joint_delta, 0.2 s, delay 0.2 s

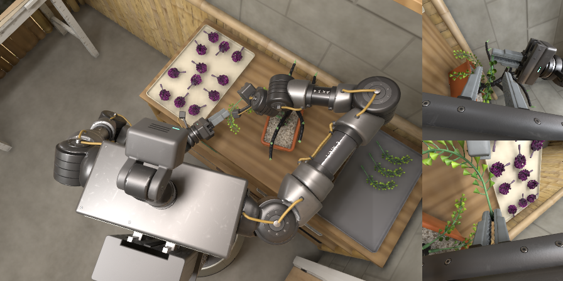R joints 101 31 -114 128 -48 -29 26, 490 -102 954, 40 37 -84, 35 78 52, 7. L joints 32 20 -106 118 66 -17 -113, 415 -45 935, 77 -63 10, -41 -37 83, 36. Torso joints 742. Base. Camera 15 -151 1983, 26 11 -96, 28 -96 -4

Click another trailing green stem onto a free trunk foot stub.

R500500500500500500500493 L529473521458472468542500 B500500500
